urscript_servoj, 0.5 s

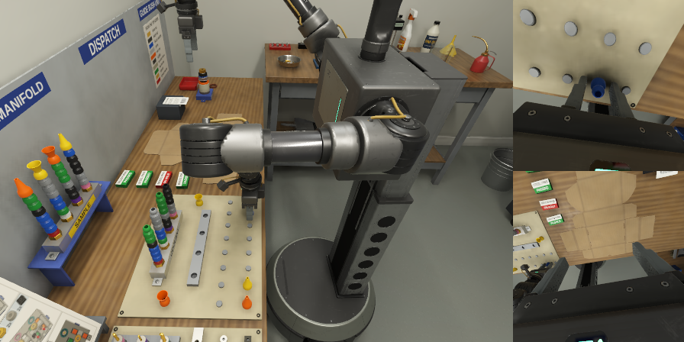R joints 141 20 -136 81 -78 50 136, 556 -288 395, 0 0 -100, 0 -100 0, 110. L joints 94 9 -120 125 -63 -13 19, 363 104 14, 0 0 -100, -5 -100 0, 39. Torso joints 756. Base. Camera 379 734 726, -4 -76 -65, -100 4 2
servoj([2.4639, 0.3513, -2.3672, 1.4064, -1.3573, 0.8702, 2.3756]) # right
rq_move(0) # right
servoj([1.6455, 0.1606, -2.0863, 2.1842, -1.1063, -0.2199, 0.3333]) # left
rq_move(165) # left
set_torso([0.756])
set_base([0.000, 0.000, 0.0000])

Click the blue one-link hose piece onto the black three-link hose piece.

servoj([1.6486, 0.1567, -2.0864, 2.1849, -1.1053, -0.2172, 0.3375]) # left
rq_move(219) # left
set_base([0.000, 0.000, 0.0001])
